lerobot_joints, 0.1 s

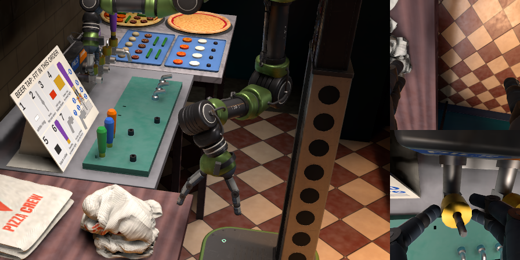R joints -2 42 45 30 -91 82, 698 -171 128, 3 -17 -98, 15 -97 18, 37, tips 0 -28 145, 12 27 147, -12 27 147. L joints 60 -13 115 -36 -110 -66, 183 516 102, 10 17 -98, -100 -1 -10, 126, tips 0 75 145, 12 -74 147, -12 -74 147. Torso joints 749. Base. Camera 108 1697 994, 9 -86 -50, -99 -14 6
{"right_j1.pos": -1.8, "right_j2.pos": 42.3, "right_j3.pos": 45.0, "right_j4.pos": 29.6, "right_j5.pos": -90.9, "right_j6.pos": 82.3, "right_grip.pos": 30, "right_thumb_x.pos": 0.0, "right_thumb_y.pos": -27.6, "right_thumb_z.pos": 144.9, "right_index_x.pos": 11.5, "right_index_y.pos": 26.9, "right_index_z.pos": 146.6, "right_middle_x.pos": -11.5, "right_middle_y.pos": 27.0, "right_middle_z.pos": 146.7, "left_j1.pos": 59.9, "left_j2.pos": -12.5, "left_j3.pos": 114.8, "left_j4.pos": -35.9, "left_j5.pos": -110.2, "left_j6.pos": -65.8, "left_grip.pos": 100, "left_thumb_x.pos": 0.0, "left_thumb_y.pos": 75.2, "left_thumb_z.pos": 145.4, "left_index_x.pos": 11.5, "left_index_y.pos": -74.1, "left_index_z.pos": 146.5, "left_middle_x.pos": -11.5, "left_middle_y.pos": -74.1, "left_middle_z.pos": 146.5, "t1.pos": 748.6, "forward.pos": 0.0, "left.pos": 0.0, "turn_left.pos": 0.0}

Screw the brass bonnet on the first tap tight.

{"right_j1.pos": -2.4, "right_j2.pos": 47.0, "right_j3.pos": 36.2, "right_j4.pos": 23.3, "right_j5.pos": -102.0, "right_j6.pos": 52.1, "right_grip.pos": 31, "right_thumb_x.pos": 0.0, "right_thumb_y.pos": -28.4, "right_thumb_z.pos": 144.9, "right_index_x.pos": 11.5, "right_index_y.pos": 26.9, "right_index_z.pos": 146.5, "right_middle_x.pos": -11.5, "right_middle_y.pos": 28.0, "right_middle_z.pos": 146.7, "left_j1.pos": 59.9, "left_j2.pos": -12.6, "left_j3.pos": 114.8, "left_j4.pos": -35.9, "left_j5.pos": -110.1, "left_j6.pos": -65.8, "left_grip.pos": 100, "left_thumb_x.pos": 0.0, "left_thumb_y.pos": 75.2, "left_thumb_z.pos": 145.4, "left_index_x.pos": 11.5, "left_index_y.pos": -74.1, "left_index_z.pos": 146.5, "left_middle_x.pos": -11.5, "left_middle_y.pos": -74.1, "left_middle_z.pos": 146.5, "t1.pos": 748.5, "forward.pos": -0.1, "left.pos": 0.0, "turn_left.pos": 0.0}
